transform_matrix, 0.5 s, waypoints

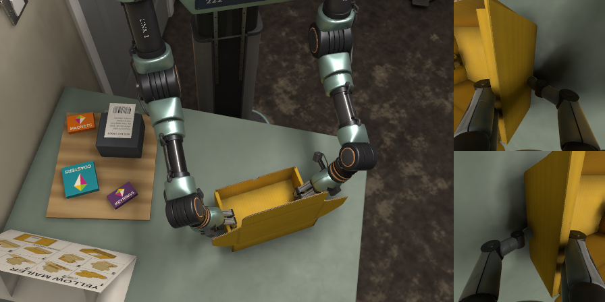R 469 -124 19, -6 39 -92, -11 91 39, 2, tips 0 -2 139, 12 17 145, -12 17 146. L 434 120 21, 5 -45 -89, -12 89 -45, 3, tips 0 4 140, 12 -16 145, -12 -16 146. Base. Camera 850 -199 1278, -43 9 -90, 19 98 1
right matrix: -0.992 -0.109 -0.057 0.469 -0.122 0.915 0.386 -0.124 0.011 0.390 -0.921 0.019; gripper: 0.002; thumb: 0.000 -0.002 0.139; index: 0.012 0.017 0.145; middle: -0.012 0.017 0.146
left matrix: -0.991 -0.120 0.054 0.434 -0.132 0.886 -0.445 0.120 0.005 -0.448 -0.894 0.021; gripper: 0.003; thumb: 0.000 0.004 0.140; index: 0.012 -0.016 0.145; middle: -0.012 -0.016 0.146
base: 0.000 0.000 0.000

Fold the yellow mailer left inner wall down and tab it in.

right matrix: -0.992 -0.107 -0.061 0.463 -0.122 0.914 0.386 -0.122 0.015 0.391 -0.920 0.018; gripper: 0.000; thumb: 0.000 0.016 0.127; index: 0.012 -0.002 0.137; middle: -0.012 -0.007 0.136
left matrix: -0.991 -0.122 0.055 0.431 -0.134 0.870 -0.475 0.123 0.010 -0.478 -0.878 0.021; gripper: 0.000; thumb: 0.000 -0.014 0.130; index: 0.012 0.003 0.137; middle: -0.012 0.008 0.136
base: -0.046 0.101 -0.168
